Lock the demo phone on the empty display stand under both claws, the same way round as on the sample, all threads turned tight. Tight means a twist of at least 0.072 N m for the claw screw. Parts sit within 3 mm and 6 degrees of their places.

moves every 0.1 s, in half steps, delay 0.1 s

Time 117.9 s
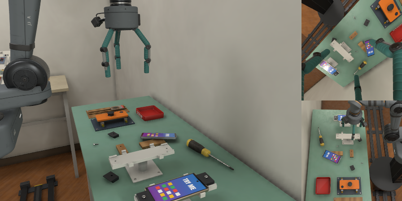C519 R480542430501600501461500592128e424467411

hold
B500495503
B500481511
B500466521
B499457526
B499459525
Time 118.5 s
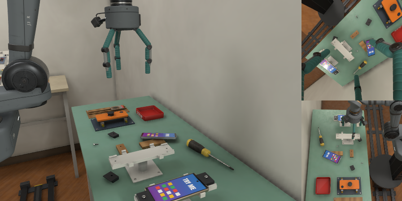C519 R482542424501600500456500590128e427467403

B499470518
B499487508
hold
hold
hold
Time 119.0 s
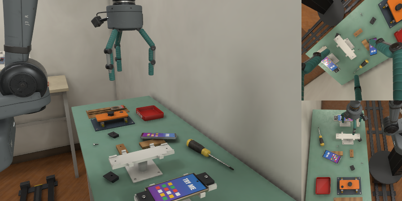C519 R483542421501600501453500588128e429467398

hold
hold
hold
hold
R500504500
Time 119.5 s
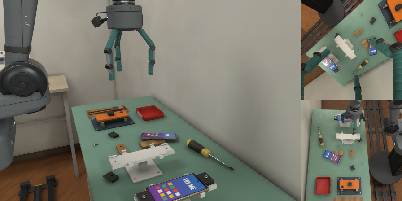C519 R483542421501600501453500588128e429467398

R500516500e500516500
R500530500e500532500
R500534500e500538500
R500524500e500528500
hold
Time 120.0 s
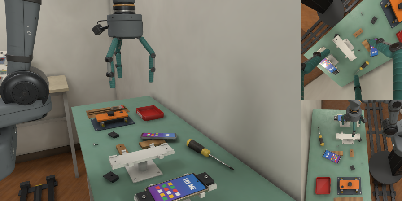C519 R483549421501600501453500588128e429473398

hold
hold
R500502500
hold
R498504500500496502492
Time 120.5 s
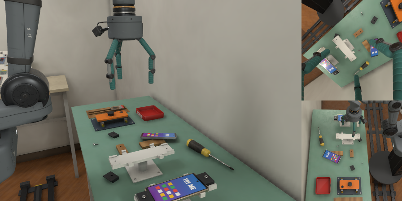C519 R483549421501600501453500588128e429473398

R493514497501486506500
R488528492500472510500
R481550485495448519500
R474566480493430528500
R471578474489418530500
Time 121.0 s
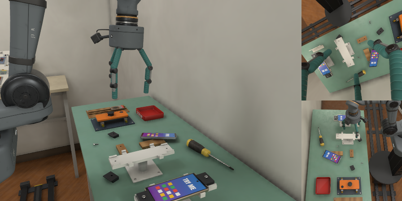C519 R479559418487599495425493565120e436475398

R472584468483412529500
R474582466476412526500
R480580465473412523500
R485580462470412517500
R493576457467414512500
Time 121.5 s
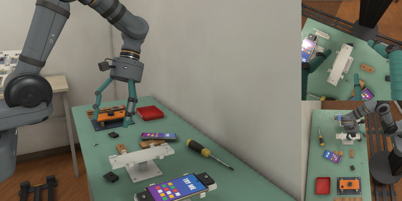C519 R473582408483589458403477491120e447481412

R499570458468420505500
R505564461470424501500
R510554464475432496500
R511544468481444493500
R508528478487462494500
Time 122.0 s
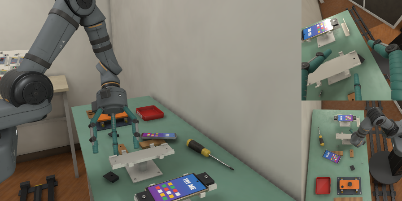C519 R474599397520573435428466439120e447490431

R508514488493480497500
R505506495498492498500
hold
R500500498
R500500500500500500500
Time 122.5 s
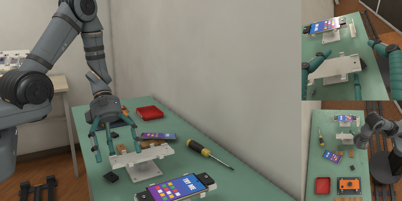C519 R475601396527571435434464434120e447492434

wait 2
R501510492
R503518483502500500500
R505520481
R503516483
R497508482
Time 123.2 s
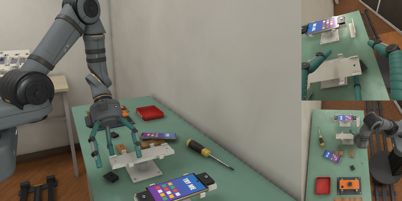C519 R476605392528571435434465434120e450494434

R492502477
R489500471
R491500471
R491500473e499504480
R492500479e491504473
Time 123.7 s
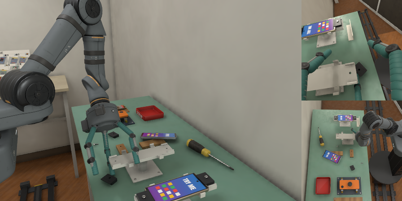C519 R474605386528571436434465434120e451494431

R492496487e488498480
R493490505498500500500e486494490
R493482521
R491480520
R494486513500500500500
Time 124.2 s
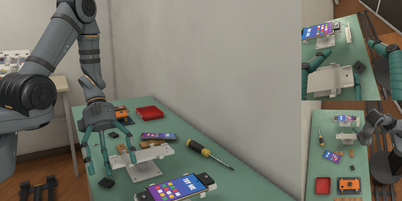C519 R472602387528571435434465433120e446491427

R497494507
hold
hold
R497490509e490494490
R493478519e481486481
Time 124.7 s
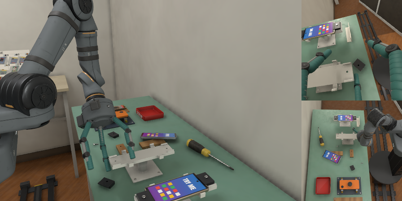C519 R471601388528571435434465433120e445490427

R487468533502502500500e474478480
R490462548506506497478e474474480
R506474570515516493500e491486485
R525490587523526492500
R541504599529534489500
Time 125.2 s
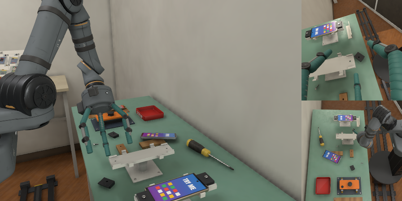C519 R470593402525575439428473436112e441486422

R551512609531538489500
R553516611531540491500
R553518609531542491500
R555522606529542491500
R554524604529540493500
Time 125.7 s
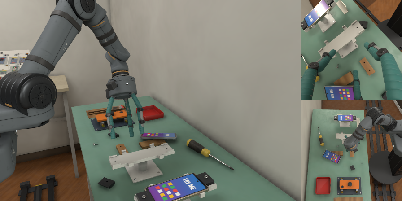C519 R484596431512588455407494464098e452494429

R551524599528538495500
R548526591524538496500
R542530582520536499500
R536532571518530499500
R526528548514520498500
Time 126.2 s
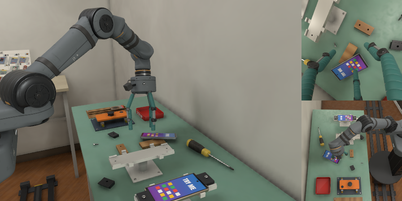C519 R496603456500596471400500498098e462509437

R516522524510514498500
R506514511
hold
R502502502502500500500
hold
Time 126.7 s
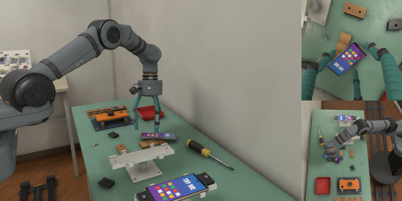C519 R499607461498597477400500507098e464512438

hold
hold
R500506500504502499500
R500514500506502499500
R504522499508500499500
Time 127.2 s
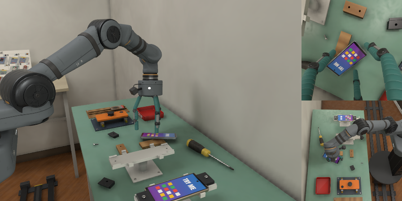C519 R500608461498598479400500508098e465512437

R502528500506500499500
R502524500
R500516502502500500479
hold
hold
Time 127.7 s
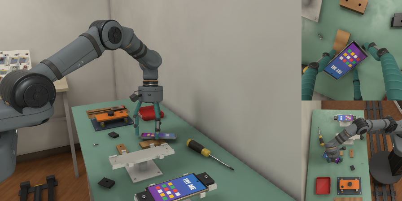C519 R500613461499598483400500508096e466513436

hold
hold
hold
hold
hold
R500486498500498500490
